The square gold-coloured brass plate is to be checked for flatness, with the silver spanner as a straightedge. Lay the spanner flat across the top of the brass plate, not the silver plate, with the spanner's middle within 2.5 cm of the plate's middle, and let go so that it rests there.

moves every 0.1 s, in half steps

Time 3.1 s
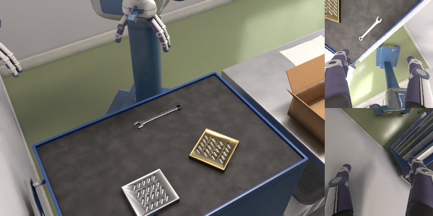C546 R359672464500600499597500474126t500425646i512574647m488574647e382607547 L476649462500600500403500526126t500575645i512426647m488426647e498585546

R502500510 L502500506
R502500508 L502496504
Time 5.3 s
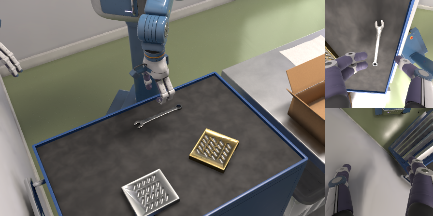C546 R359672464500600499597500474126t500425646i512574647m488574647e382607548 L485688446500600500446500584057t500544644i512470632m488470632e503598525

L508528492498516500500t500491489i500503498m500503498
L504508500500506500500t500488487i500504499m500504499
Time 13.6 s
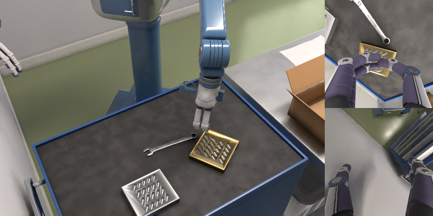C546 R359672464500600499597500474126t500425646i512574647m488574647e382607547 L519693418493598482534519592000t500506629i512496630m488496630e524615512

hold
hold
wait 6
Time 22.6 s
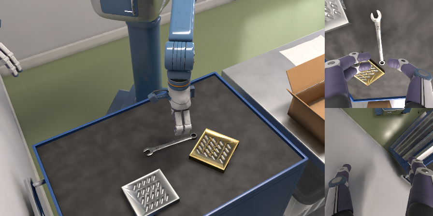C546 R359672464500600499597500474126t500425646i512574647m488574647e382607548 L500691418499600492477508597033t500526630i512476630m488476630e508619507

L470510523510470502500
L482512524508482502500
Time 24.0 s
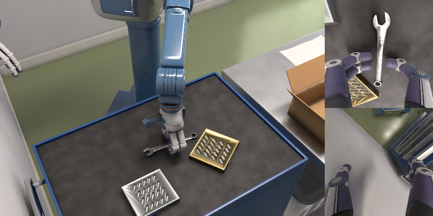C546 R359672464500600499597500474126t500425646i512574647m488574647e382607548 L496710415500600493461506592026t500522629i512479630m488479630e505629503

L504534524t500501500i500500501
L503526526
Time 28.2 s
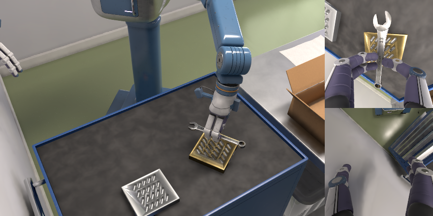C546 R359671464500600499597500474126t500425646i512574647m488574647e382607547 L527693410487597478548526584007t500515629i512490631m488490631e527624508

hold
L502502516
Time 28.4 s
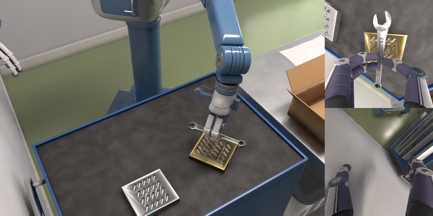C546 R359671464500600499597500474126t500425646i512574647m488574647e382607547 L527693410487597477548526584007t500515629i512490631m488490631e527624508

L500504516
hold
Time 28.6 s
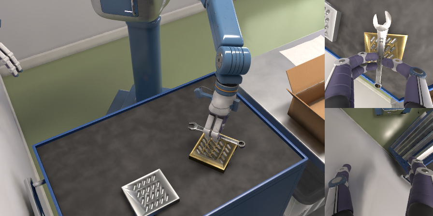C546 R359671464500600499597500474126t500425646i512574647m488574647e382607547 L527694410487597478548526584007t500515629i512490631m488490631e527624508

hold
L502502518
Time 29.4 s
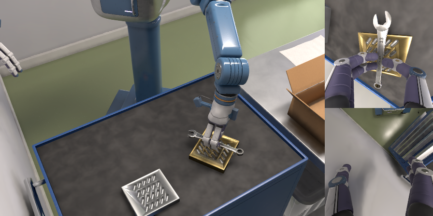C546 R359671464500600499597500474126t500425646i512574647m488574647e382607547 L527703409487597478548525584007t500514629i512490631m488490631e527628506

L504532512
L502522514
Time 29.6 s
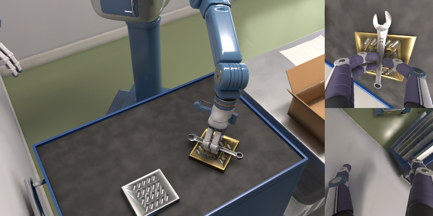C546 R359671464500600499597500474126t500425646i512574647m488574647e382607547 L527706409487597478547525584007t500514629i512490631m488490631e526630505

L502512516
hold
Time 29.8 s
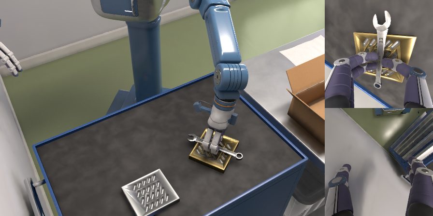C546 R359671464500600499597500474126t500425646i512574647m488574647e382607547 L527706409487597478548525584007t500514628i512490632m488490632e526631505

hold
hold
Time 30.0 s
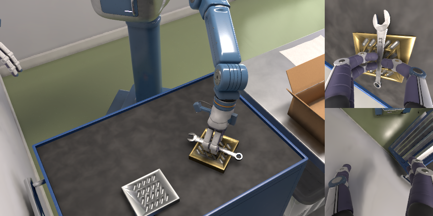C546 R359671464500600499597500474126t500425646i512574647m488574647e382607547 L527706409488597479548525584006t500513627i512490632m488490632e526631505

Lt500494498i500509494m500508495
Lt500496500i500507496m500506496
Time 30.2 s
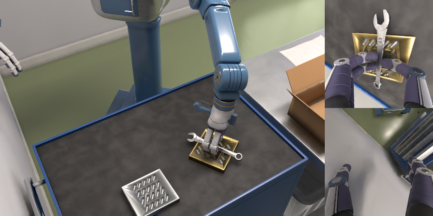C546 R359671464500600499597500474126t500425646i512574647m488574647e382607547 L527706409488597479548525584005t500512626i512490632m488490632e526631505

L502506514t500499500i500503499m500502499
Lt500502500i500499500m500499500
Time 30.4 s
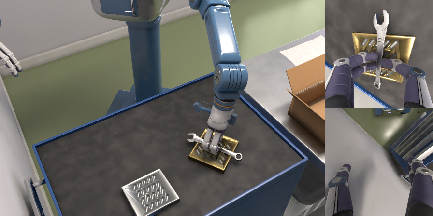C546 R359671464500600499597500474126t500425646i512574647m488574647e382607547 L527706409488597478548525584005t500512626i512490632m488490632e526631505

L504506514t500504501i500497500m500497500
Lt500507501i500494499m500495499
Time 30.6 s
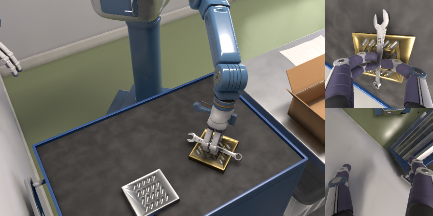C546 R359671464500600499597500474126t500425646i512574647m488574647e382607547 L527706409488597478548525584007t500513626i512488632m488488632e526631505

Lt500515504i500488499m500487499
Lt500516504i500490499m500490499
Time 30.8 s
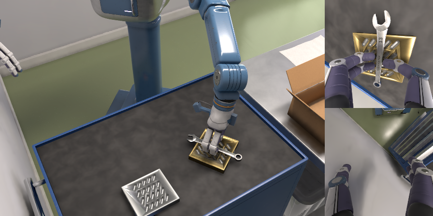C546 R359671464500600499597500474126t500425646i512574647m488574647e382607547 L527706409488597478548525584019t500519627i512482631m488482631e526631504

Lt500515504
Lt500513505i500498500
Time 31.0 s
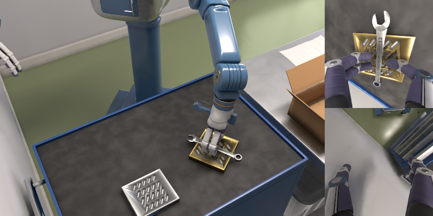C546 R359671464500600499597500474126t500425646i512574647m488574647e382607547 L527706409488597478548525584029t500524627i512478631m488478631e526631504

Lt500511505
L504508516
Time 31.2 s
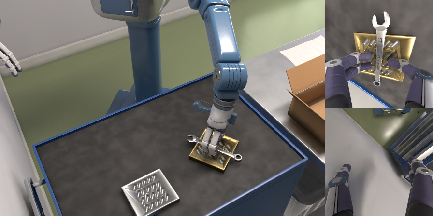C546 R359671464500600499597500474126t500425646i512574647m488574647e382607547 L527705409488597478548525584032t500527628i512478631m488478631e526631504

L504496516
L504478518
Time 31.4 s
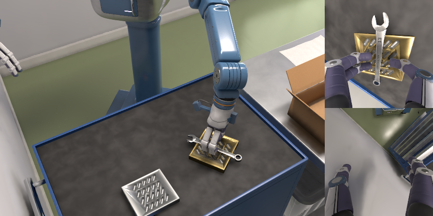C546 R359671464500600499597500474126t500425646i512574647m488574647e382607547 L527704409488597479548524584036t500531630i512478631m488478631e526630505

L504450520t500505503
L502422524t500496500
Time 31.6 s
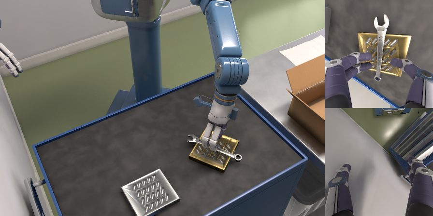C546 R359672464500600500597500474126t500425646i512574647m488574647e382607547 L527699409487597478548525584039t500534632i512478631m488478631e527628506

L499404528t500491498
L499408532t500490498
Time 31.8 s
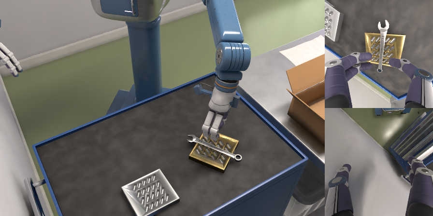C546 R359671464500600499597500474126t500425646i512574647m488574647e382607547 L527688411487597477547526584033t500528631i512478631m488478631e527623508

L499426530500500500500t500494498
L499450526t500497499
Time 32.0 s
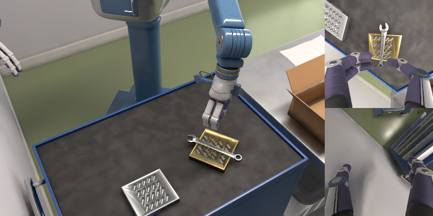C546 R359671464500600499597500474126t500425646i512574647m488574647e382607547 L527681412487596477548526584029t500524630i512478631m488478631e527619510

L502476520
L502492518
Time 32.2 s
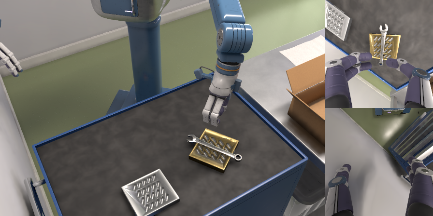C546 R359671464500600499597500474126t500425646i512574647m488574647e382607547 L527679413487597477548526584028t500523630i512478631m488478631e527618511

hold
L502502514500498500500
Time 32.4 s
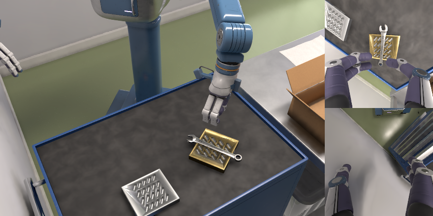C546 R359671464500600499597500474126t500425646i512574647m488574647e382607547 L526679413487597478548526584028t500523630i512478631m488478631e527618512

hold
hold
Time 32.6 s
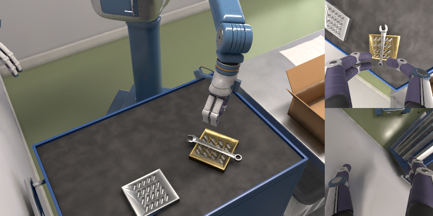C546 R359671464500600499597500474126t500425646i512574647m488574647e382607547 L526679413487597478548526584028t500523630i512478631m488478631e527618511

hold
hold
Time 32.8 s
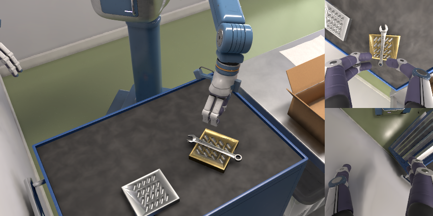C546 R359671464500600499597500474126t500425646i512574647m488574647e382607547 L526679413487597478548526584028t500523630i512478631m488478631e527618511

hold
hold
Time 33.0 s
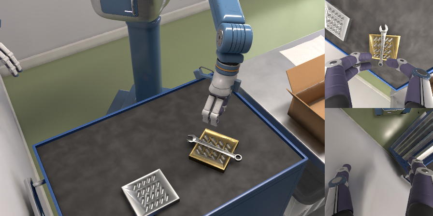C546 R359671464500600499597500474126t500425646i512574647m488574647e382607547 L526679413487597478548526584028t500523630i512478631m488478631e527618511

hold
hold
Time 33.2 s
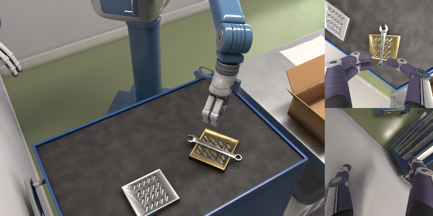C546 R359671464500600499597500474126t500425646i512574647m488574647e382607547 L526679413487597478548526584028t500523630i512478631m488478631e527618511

done
